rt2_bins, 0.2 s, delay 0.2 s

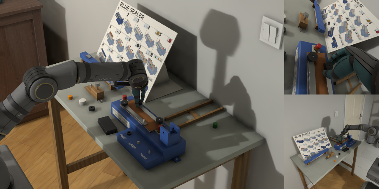R 635 27 84, 0 0 -100, 70 72 0, 26, tips 13 19 105, 18 57 105, 3 58 105. Base. Camera -109 -1179 1018, 45 71 -54, 85 -53 0

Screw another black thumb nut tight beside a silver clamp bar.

0 125 120 128 128 128 128 173 128 128 128 128 128 128 128 128 128 128 128 128
